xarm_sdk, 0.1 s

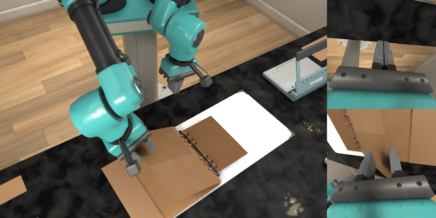R 789 -82 101, -1 48 -88, 34 -82 -45, 31. L 580 40 92, 4 -15 -99, 38 -91 15, 0. Camera 1186 -108 729, -63 12 -77, 18 98 0
right.set_servo_cartesian([789.2, -82.5, 101.5, -152.8, -9.0, 17.9])
right.set_gripper_position(282)
left.set_servo_cartesian([580.5, 39.9, 91.6, 171.1, 1.0, 22.4])
left.set_gripper_position(2)

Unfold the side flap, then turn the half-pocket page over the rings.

right.set_servo_cartesian([785.9, -70.9, 119.8, -156.0, -9.5, 19.4])
right.set_gripper_position(201)
left.set_servo_cartesian([563.1, 72.7, 106.6, 171.5, 0.8, 22.5])
left.set_gripper_position(362)
